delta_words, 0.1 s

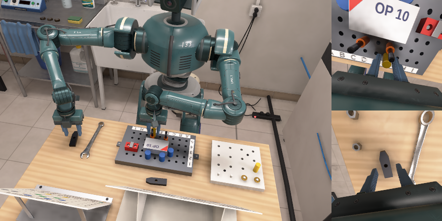R -365 849 741, 0 100 -1, 100 0 5, 47. L -14 837 754, 1 100 0, -99 1 14, 29. Base. Camera 874, 3 68 73, 100 -5 0

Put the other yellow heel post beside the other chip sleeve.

R right 0 L up 6 open 5
